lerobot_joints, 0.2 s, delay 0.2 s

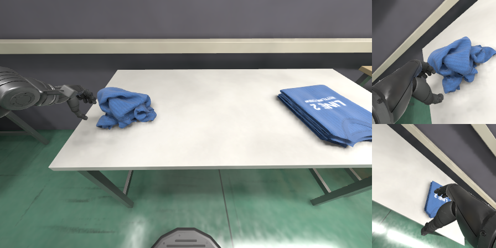R joints 157 80 -93 97 96 -107 17, 376 -460 364, 0 0 -100, 100 0 0, 96, tips 15 -12 123, 21 106 124, 4 106 125, -13 107 122, -28 104 102. L joints 101 76 -84 109 -116 60 -140, 552 372 124, 16 1 -99, -99 -1 -16, 63, tips 15 -11 125, 21 -87 126, 4 -90 125, -12 -88 122, -27 -91 108. Torso joints 185. Base. Head 0 38. Camera 158 0 466, 68 0 -73, 0 -100 0
{"right_j1.pos": 156.6, "right_j2.pos": 80.0, "right_j3.pos": -93.1, "right_j4.pos": 96.5, "right_j5.pos": 95.7, "right_j6.pos": -106.6, "right_j7.pos": 17.4, "right_grip.pos": 100, "right_thumb_x.pos": 14.9, "right_thumb_y.pos": -12.0, "right_thumb_z.pos": 123.1, "right_index_x.pos": 21.1, "right_index_y.pos": 105.6, "right_index_z.pos": 124.2, "right_middle_x.pos": 3.9, "right_middle_y.pos": 106.3, "right_middle_z.pos": 125.3, "right_ring_x.pos": -12.5, "right_ring_y.pos": 106.7, "right_ring_z.pos": 121.6, "right_little_x.pos": -28.2, "right_little_y.pos": 104.3, "right_little_z.pos": 102.2, "left_j1.pos": 100.5, "left_j2.pos": 75.6, "left_j3.pos": -83.6, "left_j4.pos": 109.2, "left_j5.pos": -115.5, "left_j6.pos": 59.6, "left_j7.pos": -139.7, "left_grip.pos": 66, "left_thumb_x.pos": 15.2, "left_thumb_y.pos": -10.6, "left_thumb_z.pos": 124.8, "left_index_x.pos": 20.9, "left_index_y.pos": -87.3, "left_index_z.pos": 125.7, "left_middle_x.pos": 4.1, "left_middle_y.pos": -90.1, "left_middle_z.pos": 125.3, "left_ring_x.pos": -12.4, "left_ring_y.pos": -88.3, "left_ring_z.pos": 121.6, "left_little_x.pos": -27.4, "left_little_y.pos": -91.0, "left_little_z.pos": 108.5, "t1.pos": 184.8, "forward.pos": 0.0, "left.pos": 0.0, "turn_left.pos": 0.0, "pan.pos": -0.1, "tilt.pos": 38.0}

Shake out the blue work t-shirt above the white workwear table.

{"right_j1.pos": 156.6, "right_j2.pos": 80.0, "right_j3.pos": -93.2, "right_j4.pos": 96.5, "right_j5.pos": 95.7, "right_j6.pos": -106.5, "right_j7.pos": 17.4, "right_grip.pos": 100, "right_thumb_x.pos": 14.9, "right_thumb_y.pos": -12.0, "right_thumb_z.pos": 123.1, "right_index_x.pos": 21.1, "right_index_y.pos": 105.6, "right_index_z.pos": 124.3, "right_middle_x.pos": 3.9, "right_middle_y.pos": 106.3, "right_middle_z.pos": 125.3, "right_ring_x.pos": -12.6, "right_ring_y.pos": 106.7, "right_ring_z.pos": 121.6, "right_little_x.pos": -28.2, "right_little_y.pos": 104.3, "right_little_z.pos": 102.2, "left_j1.pos": 93.4, "left_j2.pos": 79.2, "left_j3.pos": -85.9, "left_j4.pos": 115.6, "left_j5.pos": -129.2, "left_j6.pos": 50.1, "left_j7.pos": -128.8, "left_grip.pos": 65, "left_thumb_x.pos": 15.2, "left_thumb_y.pos": -7.7, "left_thumb_z.pos": 124.6, "left_index_x.pos": 21.0, "left_index_y.pos": -85.0, "left_index_z.pos": 125.7, "left_middle_x.pos": 4.1, "left_middle_y.pos": -86.3, "left_middle_z.pos": 125.3, "left_ring_x.pos": -12.4, "left_ring_y.pos": -86.7, "left_ring_z.pos": 121.6, "left_little_x.pos": -27.4, "left_little_y.pos": -88.6, "left_little_z.pos": 109.2, "t1.pos": 184.8, "forward.pos": 0.0, "left.pos": 0.1, "turn_left.pos": 0.0, "pan.pos": -0.1, "tilt.pos": 38.0}
